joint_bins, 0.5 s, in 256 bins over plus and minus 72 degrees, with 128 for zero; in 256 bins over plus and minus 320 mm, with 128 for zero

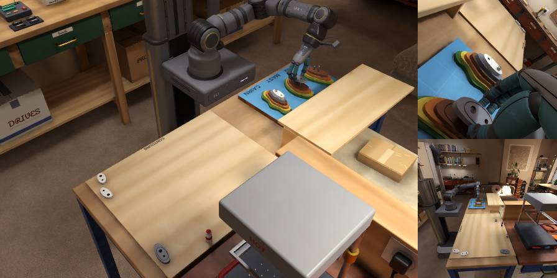R joints -84 79 -101 91 41 97 82, 427 132 86, 0 0 -100, -11 -99 0, 23, tips 12 21 104, 18 56 105, 4 57 105. Torso joints 481. Base. Camera 1123 -888 916, -55 47 -69, 66 75 -2

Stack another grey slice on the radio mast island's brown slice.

128 131 129 130 131 127 128 27 128 128 128 128 128 128 128 128 128 128 128 128 128
